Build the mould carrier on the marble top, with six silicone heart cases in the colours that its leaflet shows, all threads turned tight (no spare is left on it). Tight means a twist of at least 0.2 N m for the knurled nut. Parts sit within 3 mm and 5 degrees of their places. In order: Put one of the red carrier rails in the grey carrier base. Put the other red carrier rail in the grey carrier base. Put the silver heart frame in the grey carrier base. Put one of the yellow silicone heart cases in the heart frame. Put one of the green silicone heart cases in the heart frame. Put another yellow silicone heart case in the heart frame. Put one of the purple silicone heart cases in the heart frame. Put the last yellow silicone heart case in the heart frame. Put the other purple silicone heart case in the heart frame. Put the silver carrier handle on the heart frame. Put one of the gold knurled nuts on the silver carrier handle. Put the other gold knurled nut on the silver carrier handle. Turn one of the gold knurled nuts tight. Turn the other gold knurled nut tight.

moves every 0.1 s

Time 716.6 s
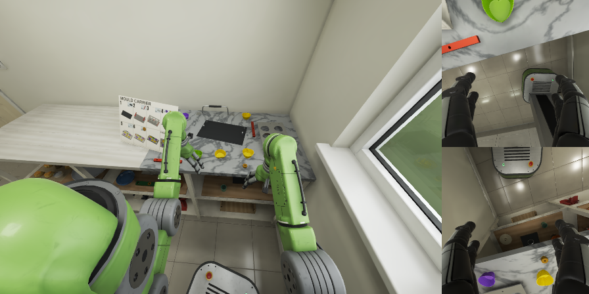C545 R545642329500600500407500536126t518426647i518574647m482574647r482426647e550607257 L460642361500600500593500464126t518574647i518426647m482426647r482574647e460607289 E521546

R500499499 L500499499t500499500i500501500m500501500r500499500
Rt500506500i500494500m500494500r500506500 L494502504500506500500t500494500i500506500m500506500r500494500
Rt500512500i500489500m500489500r500511500 L484506512500515500500t500488500i500512500m500512500r500488500
Rt500511500i500489500m500489500r500511500 L472512522500527500500t500489500i500512500m500511500r500488500
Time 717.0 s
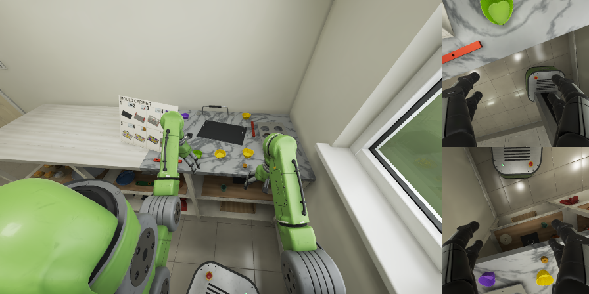C545 R545642330500600500407500536114t518435647i518565647m482565647r482435647e549606258 L456643365500600500587500451114t518565647i518435647m482435647r482565647e459608292 E521546

R500500499t500509499i500490499m500490499r500510499 L461517530500537500500t500491500i500511500m500511500r500489500e486511529
Rt500506500i500489500m500489500r500511500 L454520535501543500500t500494500i500511500m500511500r500489500
Rt500505500i500489500m500489500r500511500 L452521537501546500500t500495500i500511500m500511500r500489500e480505533
Rt500505500i500488500m500488500r500512500 L452520536502546500500t500495500i500511500m500511500r500489500
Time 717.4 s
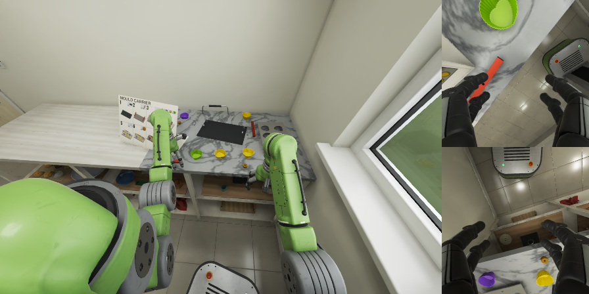C545 R545641329500600500407500536095t518443647i518554647m482554647r482446647e550606257 L440650377501600498551498414094t518557647i518447647m482447647r482553647e452611305 E521546

Rt500507500i500489500m500489500r500511500 L453519535502545501500t500493500i500511500m500511500r500489500
Rt500508500i500489500m500489500r500511500 L460516530502539501500t500492500i500511500m500511500r500489500
Rt500508500i500488500m500488500r500512500 L469512523502530501500t500491500i500512500m500512500r500488500
Rt500509500i500488500m500488500r500512500 L481507513502518501500t500491500i500512500m500512500r500488500
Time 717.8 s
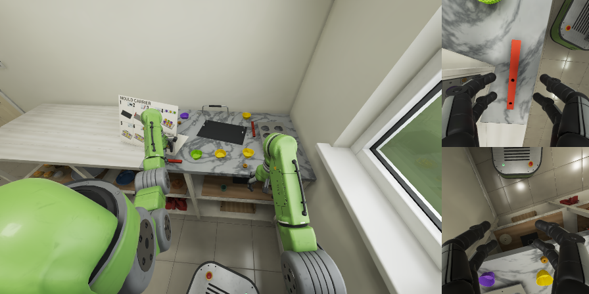C545 R545641329500600500407500536069t518453647i518538647m482538647r482462647e550606257 L423658391501600498496498400068t518546647i518462647m482462647r482538647e444611318 E521546

Rt500509500i500488500m500488500r500512500 L493502505502508501500t500491500i500512500m500512500r500488500
Rt500509500i500495500m500495500r500505500 Lt500492500i500505500m500505500r500495500
Rt500511500i500495500m500495500r500505500 L501498498t500489500i500506500m500506500r500494500
Rt500512500i500496500m500496500r500504500 Lt500488500
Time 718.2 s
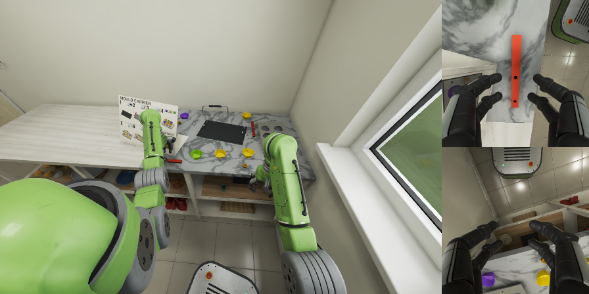C545 R545641329500600500407500536051t518464647i518531647m482531647r482469647e550606257 L422659392500600500492500400051t518536647i518470647m482470647r482530647e443612319 E521546

Rt500504499i500491498m500491498r500509498 Lt500495499i500510498m500510498r500490498
Rt500515495i500474491m500474491r500526491 Lt500484495i500526491m500526491r500474491
R501499498t500501500i500498500m500498500r500502500 L501498499t500497499i500503499m500503499r500497499
Rt500512498i500489497m500489497r500511497 L501498498t500500501i500492502m500492502r500508502
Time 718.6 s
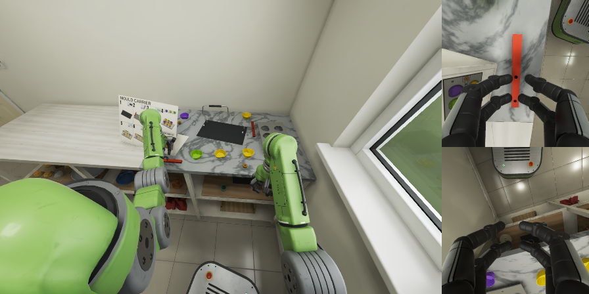C545 R545641329500600500407500536025t518475645i518516644m482516644r482484644e550606257 L422659392500600500492500400023t518523645i518485644m482484644r482515643e443612319 E521546

Rt500496502i500514504m500514504r500486504
hold
Ri500511503m500511503r500489503
Rt500498501 L501501499t500497500i500503500m500503500r500497500
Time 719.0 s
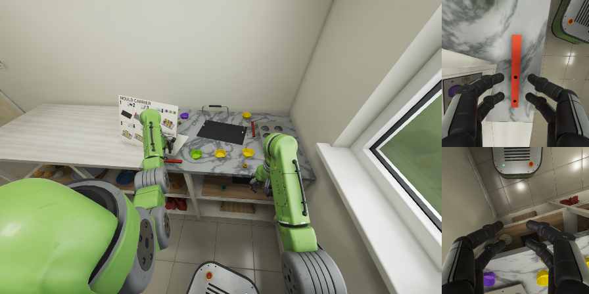C545 R545641329500600500407500536037t518473646i518526647m482526647r482474647e550606257 L422659392500600500492500400037t518527647i518474646m482473646r482526646e443612319 E521546

L502508499t500496499i500506499m500506499r500494499
L502515498500501500500t500484495i500523492m500523492r500477492
L502518498t500499500i500501500m500501500r500499500
L501518498t500489497i500515495m500515495r500485495
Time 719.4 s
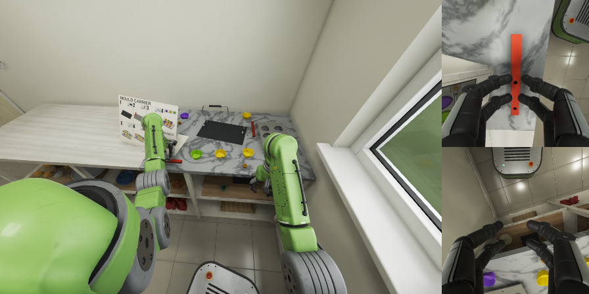C545 R545641329500600500407500536038t518473647i518526647m482526647r482474647e550606257 L423665392500600500491500400017t518518645i518485644m482485644r482515644e443614318 E521546

L501516499t500505503i500490504m500491504r500510504
L500513499t500504502
L501509498
Lr500513505
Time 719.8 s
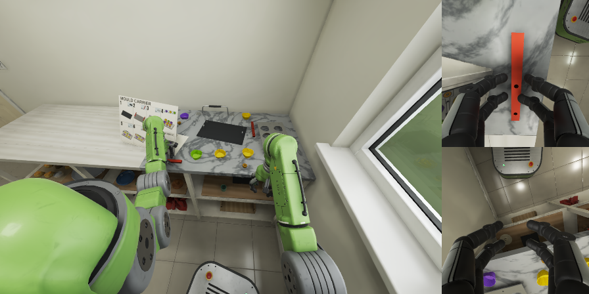C545 R545641329500600500407500536038t518473647i518526647m482526647r482474647e549606258 L422668393499600501491500400027t518521647i518479646m482479646r482512642e443616319 E521546

Lr500515506
Lr500518507
Lt500496500i500503500m500503500r500509506
Lt500495500i500505500m500505500r500505505
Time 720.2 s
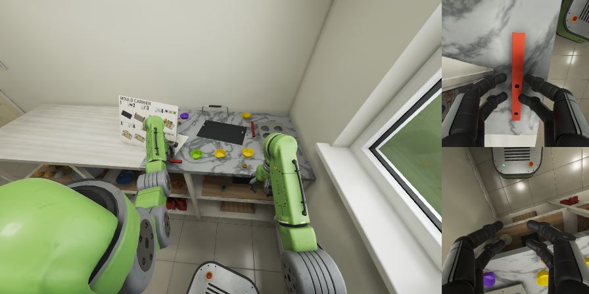C545 R545641329500600500407500536038t518473647i518526647m482526647r482474647e549606258 L422668393499600501491500400025t518520647i518479647m482480647r482513642e443616319 E521546

Lt500495500i500505500m500505500r500504505
Lt500496500i500505500m500505500r500503505
Lt500497500i500504500
Li500502499m500502499r500506503
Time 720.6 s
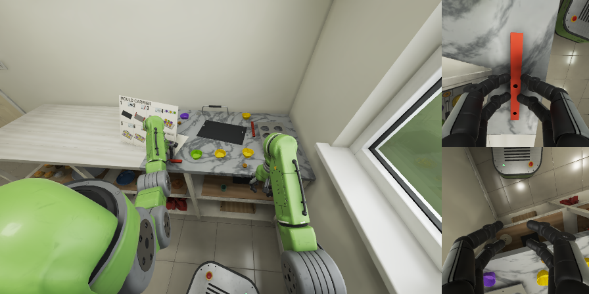C545 R545641330500600500407500536038t518473647i518526647m482526647r482474647e549606258 L422668393499600500491500400015t518515647i518484647m482485647r482510643e443616320 E521546

Lt500491496i500512495m500512495r500496500
Lt500494498i500508497m500508497r500499502
L501504498r500499502
L501492497t500495498i500503499m500503499
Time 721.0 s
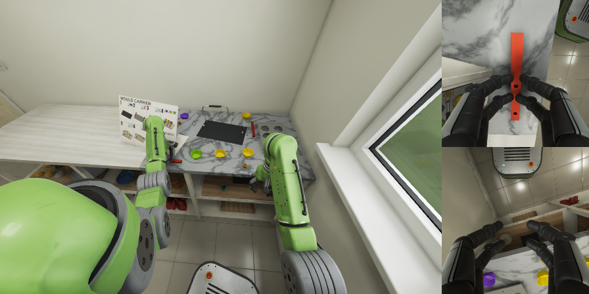C545 R545641329500600500407500536038t518473647i518526647m482526647r482474647e550606258 L422667392499600500491500400007t518513646i518489644m482490645r482508643e443616319 E521546

L505477497500503499500i500503499m500504499
L518463497500511500500t500496499i500505499m500505499r500499500
L534461495500521500500t500505502i500495503m500494503r500505503
L552474495500533500500
